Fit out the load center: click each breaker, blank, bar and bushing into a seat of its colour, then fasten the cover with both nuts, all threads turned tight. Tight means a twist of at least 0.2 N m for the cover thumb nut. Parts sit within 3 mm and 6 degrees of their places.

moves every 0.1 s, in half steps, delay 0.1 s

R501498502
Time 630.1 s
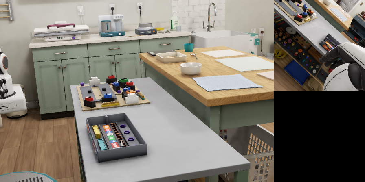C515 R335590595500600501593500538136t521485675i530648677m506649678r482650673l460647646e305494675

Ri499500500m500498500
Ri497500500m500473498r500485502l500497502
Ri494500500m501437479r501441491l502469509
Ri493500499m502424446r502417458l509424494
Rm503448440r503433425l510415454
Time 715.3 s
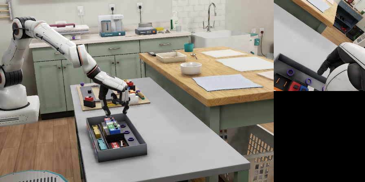C515 R471618613501600503599499513031t521531677i521603678m509562601r487557589l469556580e365529666

R508496631499518502500m500500503r500500503l501500502
R507496633499518502500r500500503l500500502
R507498635500520500500l500500503
R507498633500520500500m500500501
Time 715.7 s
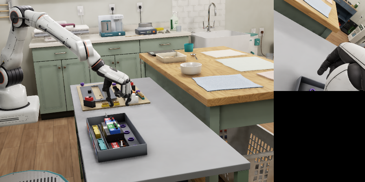C515 R472618642501600502600499499031t521530676i521603678m509562605r486557593l470556582e358517684

R506498622498518499500
R508498614500518500500
R507498603500516500500
R507498597499516502500
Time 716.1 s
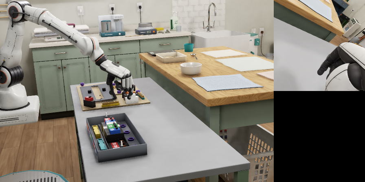C515 R474618667501600501599499484031t521530676i521603678m509561605r486557594l469556584e352511697

R506498593502516501500
R506498593502516501500
R504498592500516500500
R505498597500516500500
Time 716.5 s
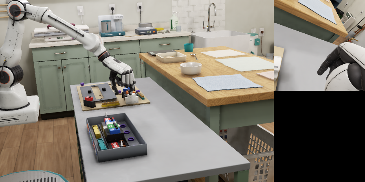C515 R475618688501600501596499473031t521530676i521603678m509561605r486557594l469556584e350509704

R506500607500518500500
R507500620499520502500
R508500631499520502500
R509498633500520500500
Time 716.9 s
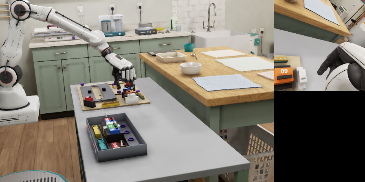C515 R476618712501600500591499459031t521530676i521603678m509561605r486557594l469556584e351510710

R509500633502520501500
R508500631501520502500
R507502633501518502500
R507500628502516501500
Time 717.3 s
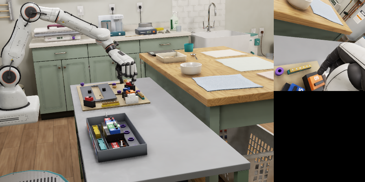C515 R479618741500600500584500445031t521530676i521603678m509561605r486557594l469556584e358513720

R507500626502516501500
R507500620499514502500
R506502601501510502500
R504504586502508501500
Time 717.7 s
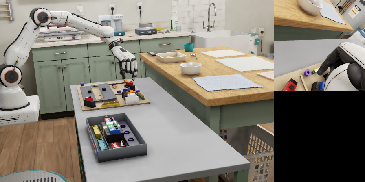C515 R480618768500600499577500436031t521530676i521603678m509561605r486557594l469556584e367521734

R502510563
R502516540502502501500
R503512519
hold
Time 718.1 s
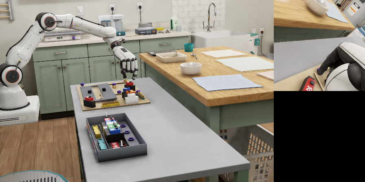C515 R481621781499600499574500433031t521530676i521603678m509561605r486557594l469556584e371528742

R499498498
hold
hold
hold
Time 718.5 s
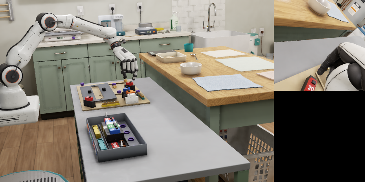C515 R481621781499600500574501433031t521530676i521603678m509561605r486557594l469556584e372529743

hold
R502498494
hold
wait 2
R496510499
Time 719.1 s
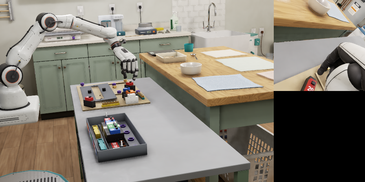C515 R481622781499600500574501433031t521530676i521603678m509561605r486557594l469556584e372529743

R494524498501500498500t500502500i500497499
R494532498t500503500i500495499r500500499
R496530499t500507499i501491499m500500497r500500497l501500498
R498524499t500501500i500500501m500501500r499500500l501500500
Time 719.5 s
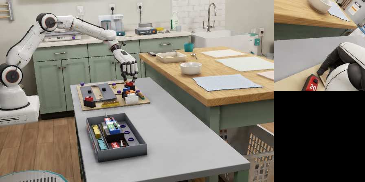C515 R481626781500600500574500433028t522531676i521601678m509561605r486557594l469556584e372529743

R499516498t500505499i500496499m500500499r500500499l500500499
R499506498t500498500i500502500m500500502r500500501l500500502
Rt500498501r500500501
Ri500503501
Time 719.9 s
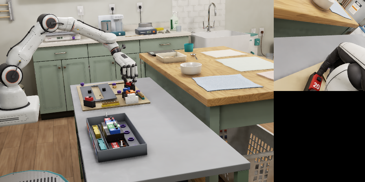C515 R481630781500600500574500433024t521534676i522597677m509561605r486557593l470556584e373530744

Ri499498501
hold
Ri500495500
Ri500493500
hold
Ri500493500
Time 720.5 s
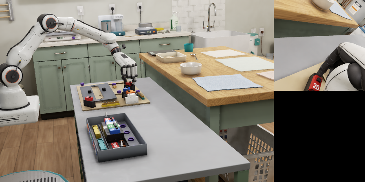C515 R481630781500600500574500433024t521532677i521594679m509561605r486557594l470556585e373530744

Rt500507499i500495499l501500499
Rt501513497i502491497m500500497r500501496l501500497
Rt501519496i502486495m500499495r500500496l501500496
Ri502485495m500500495r500500496l501500496
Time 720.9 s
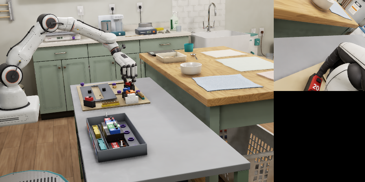C515 R481630781500600500574500433022t521533677i522592678m509562603r486557592l470556583e373530744

Ri502485496m500500495r500500496l501501496
Rm500500495r500500496
Rm500500496r500501496l500501497
Rm500500496r500501496l500501497
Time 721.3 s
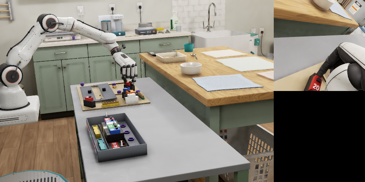C515 R481630781500600500574500433021t521534677i522592678m510561597r486557587l470557578e373530744

Rm500500496r500501496l500501497
R499488498m500500496r500501496l500501497
R499466498m500501497l500501497
R499442498m500501497r499502498
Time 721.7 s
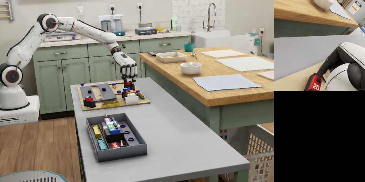C515 R480630781500600500574500433021t521534677i522592678m510562592r486558582l469558575e373530744

R499428498
R499430498m500502499r499502499
R499436498
R499458498
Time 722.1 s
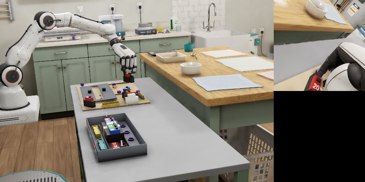C515 R480615781500600500574500433022t521534677i522592678m510564589r486560580l469559573e370527742

R501478498
hold
R499498498
hold
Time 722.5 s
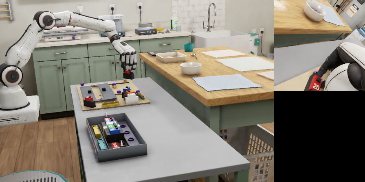C515 R481611781500600500574500433023t521534677i522592678m510564589r485560580l469559573e369526741

B500497500
B500490500
B500480500
B500469499
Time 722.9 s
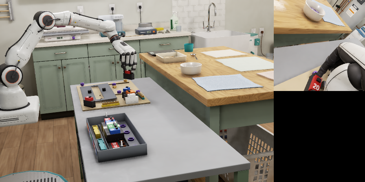C515 R481611778500600500574500433023t521534677i522592678m510564589r485560580l469559573e370526739

B500458499
B500451500
B500444500
B501438500
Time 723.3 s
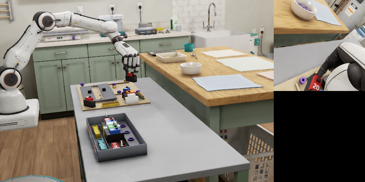C515 R485611760500600500574500433023t521534677i522592678m510564589r485560580l469559573e374526723

B501436500
B500434500
B500432499
B500434499
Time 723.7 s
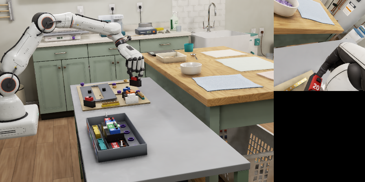C515 R492611732500600500574500433023t521534677i522592678m510564589r485560580l469559573e380526696

B501438500
B500445500
B500452500
B500459500
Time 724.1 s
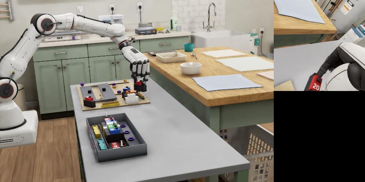C515 R498611706500600500574500433023t521534677i522592678m510564589r485560580l469559573e386526669

B501469500
B500479500
B500490500
hold
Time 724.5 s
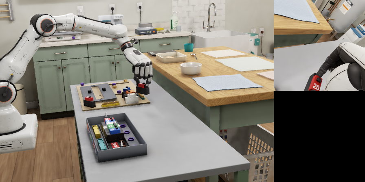C515 R501611694500600501574501433022t521534677i522592678m510564589r485560580l469559573e389526655

hold
hold
hold
R493496473500496500500
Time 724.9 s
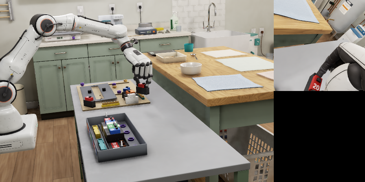C515 R500611694500600500574500433023t521534677i522592678m510564589r485560580l469559573e389526655

R484494444500492500500
R477492415501486498500
R472492397500480500500
R469492384502474501500
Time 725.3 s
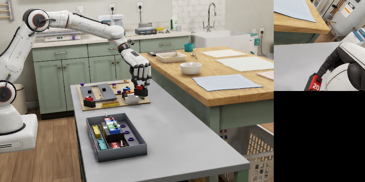C515 R497610681500600500579500439022t521534677i522592678m510564589r485560580l469559573e384520648

R468490375502472501500
R465490368500470500500
R466490373501468498500
R467492379501468498500
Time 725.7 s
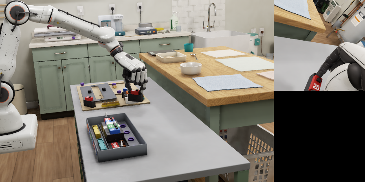C515 R490609654500600501591500459022t521534677i522592678m510564589r485560580l469559573e369510633

R467492383500468500500t503516497r500501499
R473492400500472500500
R477492415498478499500
R479494424498480499500
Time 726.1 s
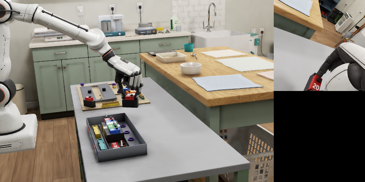C515 R484608631501600502598500481022t522534677i522592678m510564589r486561580l469559572e356506624

R479494424500480500500
R479496424500482500500
R479496424500480500500
R479496426500480500500t500516497
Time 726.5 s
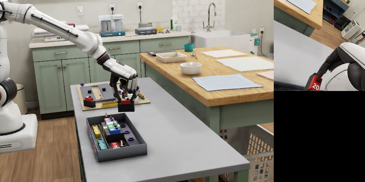C515 R480608615501600502600499496022t523534677i522592678m510564589r486561580l469559572e352505621

R477496417500480500500
R475498410499478502500
R475504402499478502500
R473514400499478502500
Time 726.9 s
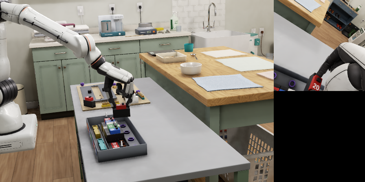C515 R476607596500600502599499512022t522535677i522592678m510564589r486561580l469559572e352505619

R474528404500480500500
R482550437500488500500
R489564470
R494560490498498501500
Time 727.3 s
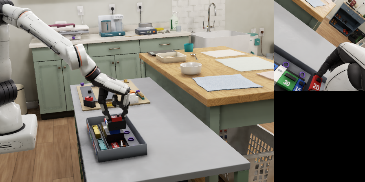C515 R471615580500600503597499523022t521535677i522592678m510564589r486561580l469559572e359507612

R498542499
R499520502
hold
hold
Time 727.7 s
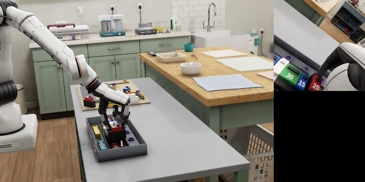C515 R471623579500600502597500524022t521535677i522592678m510564589r486561580l469559572e363508610

hold
R498498501
hold
R497498503
R498500506
hold
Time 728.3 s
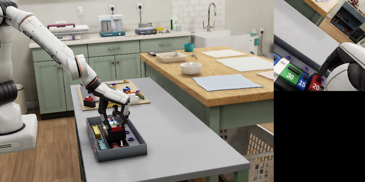C515 R471623579500600502597500524022t521535677i522592678m510564589r486561580l469559572e363508610

hold
hold
R495502503502498499500
R492506506
R493510504
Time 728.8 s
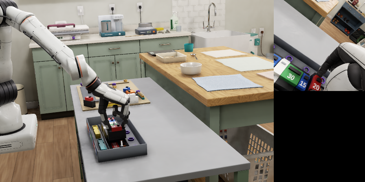C515 R471623580500600503597499524022t521535677i522592678m510564589r486561580l469559572e363508610

R498508501
R500508500
R500506500
R498506501
